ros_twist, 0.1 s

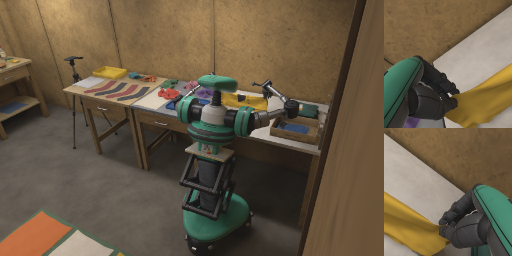R 659 -178 151, 20 8 -98, 98 5 21, 0, tips 14 40 124, 20 52 126, 4 50 125, -13 47 122, -28 49 109. L 659 169 151, 19 -8 -98, -98 5 -20, 0, tips 15 -39 125, 25 -51 126, 4 -53 126, -13 -47 122, -28 -49 109. Base. Camera -1395 -652 1164, 74 42 -53, 46 -89 -5

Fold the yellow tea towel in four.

right_twist: {linear: {x: -0.112, y: -0.001, z: -0.048}, angular: {x: -0.01, y: 0.21, z: -0.01}}
right_gripper: {position: 0.000}
right_thumb: {thumb_x: 0.000, thumb_y: 0.000, thumb_z: 0.000}
right_index: {index_x: 0.000, index_y: 0.000, index_z: 0.000}
right_middle: {middle_x: 0.000, middle_y: 0.000, middle_z: 0.000}
right_ring: {ring_x: 0.000, ring_y: 0.000, ring_z: 0.000}
right_little: {little_x: 0.000, little_y: 0.000, little_z: 0.000}
left_twist: {linear: {x: -0.115, y: 0.000, z: -0.048}, angular: {x: -0.02, y: 0.23, z: 0.01}}
left_gripper: {position: 0.000}
left_thumb: {thumb_x: 0.000, thumb_y: 0.000, thumb_z: 0.000}
left_index: {index_x: 0.000, index_y: 0.000, index_z: 0.000}
left_middle: {middle_x: 0.000, middle_y: 0.000, middle_z: 0.000}
left_ring: {ring_x: 0.000, ring_y: 0.000, ring_z: 0.000}
left_little: {little_x: 0.000, little_y: 0.000, little_z: 0.000}
cmd_vel: {linear: {x: 0.000, y: 0.000}, angular: {z: 0.00}}
